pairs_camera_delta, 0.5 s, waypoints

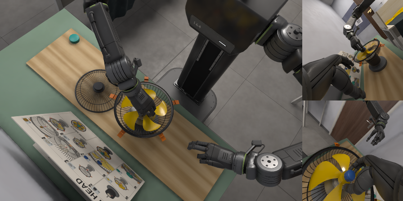R -27 24 825, -12 36 92, 78 61 -14, 37, tips 12 15 104, 20 64 105, 5 64 105, -9 34 55, -18 33 50. L 161 166 748, -45 21 86, 82 49 31, 70, tips 13 2 105, 20 -80 105, 5 -80 106, -8 -34 55, -18 -33 50. Base. Camera 947, 10 -38 -92

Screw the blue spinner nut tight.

R: position x=+2 y=+0 z=-1 rotation rx=+3.9 ry=-15.1 rz=-40.3 grip=-10 thumb thumb_x=+1 thumb_y=+7 thumb_z=+0 index index_x=+0 index_y=-4 index_z=+1 middle middle_x=+0 middle_y=-5 middle_z=+0 ring ring_x=+0 ring_y=+0 ring_z=+0 little little_x=+0 little_y=+0 little_z=+0 | L: position x=+1 y=+1 z=+0 grip=-1 thumb thumb_x=+0 thumb_y=+0 thumb_z=+0 index index_x=+0 index_y=+0 index_z=+0 middle middle_x=+0 middle_y=+0 middle_z=+0 ring ring_x=+0 ring_y=+0 ring_z=+0 little little_x=+0 little_y=+0 little_z=-1 | base forward=+0 left=+0 turn_left=+0.0
